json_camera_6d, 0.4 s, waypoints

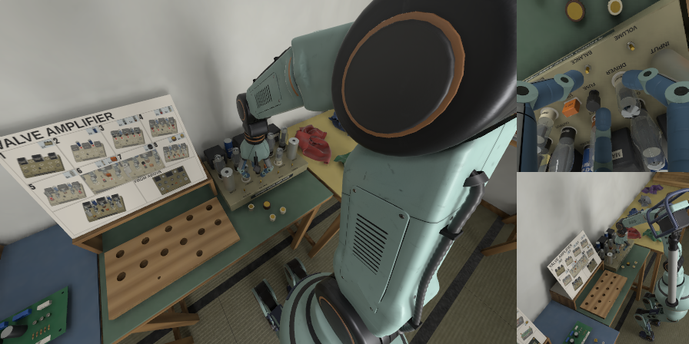R -13 -5 625, -1 63 78, -90 -34 26, 45, tips 0 -30 147, 26 15 146, -26 16 146. Base. Camera 629, 0 -64 -77
{"arm": {"position": [-0.013, -0.005, 0.625], "rotation": [-0.433, 0.695, -0.574, -0.901, -0.344, 0.264], "gripper": 0.045, "thumb": [0.000, -0.030, 0.147], "index": [0.026, 0.015, 0.146], "middle": [-0.026, 0.016, 0.146]}, "base": [0.000, 0.000, 0.000]}

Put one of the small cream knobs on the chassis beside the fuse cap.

{"arm": {"position": [-0.021, 0.066, 0.628], "rotation": [-0.797, 0.462, -0.388, -0.603, -0.638, 0.479], "gripper": 0.044, "thumb": [0.000, -0.030, 0.147], "index": [0.026, 0.014, 0.146], "middle": [-0.026, 0.016, 0.146]}, "base": [0.000, 0.000, 0.000]}
